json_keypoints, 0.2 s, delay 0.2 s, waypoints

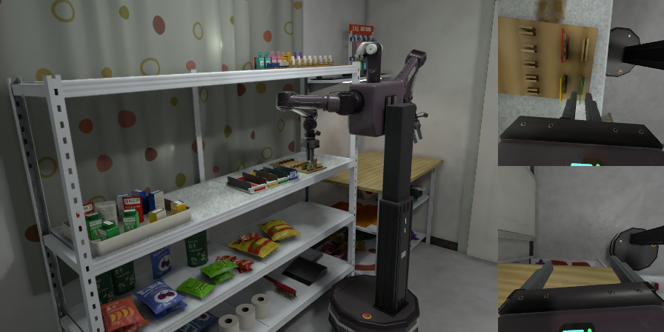R 72 -590 127, -29 -10 -95, -20 98 -4, 110. L 389 119 83, 0 0 -100, -100 -1 0, 16. Base. Camera -1055 1798 633, 74 -62 -26, -65 -76 -5
{"right": {"points": [106.2, -578.9, 241.1, 85.0, -653.9, 129.0, 58.9, -526.7, 124.2]}, "left": {"points": [389.5, 118.6, 202.7, 371.6, 118.5, 82.7, 407.3, 118.7, 82.7]}, "base": [0.0, 0.0, 0.000]}

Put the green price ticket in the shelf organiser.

{"right": {"points": [106.0, -581.0, 240.9, 84.5, -654.6, 128.0, 59.2, -527.1, 124.6]}, "left": {"points": [389.8, 118.9, 189.3, 371.9, 118.7, 69.3, 407.6, 118.9, 69.3]}, "base": [0.0, 0.5, 0.000]}
